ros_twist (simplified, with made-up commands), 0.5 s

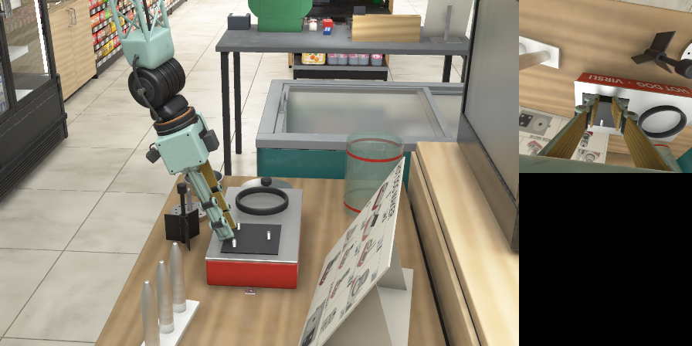R 366 -589 104, 0 -36 -93, 100 -1 0, 31. Camera -834 -767 774, 91 8 -41, 8 -100 -1

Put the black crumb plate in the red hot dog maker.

twist: {linear: {x: 0.000, y: 0.000, z: 0.000}, angular: {x: 0.00, y: 0.00, z: 0.00}}
gripper: {position: 0.046}
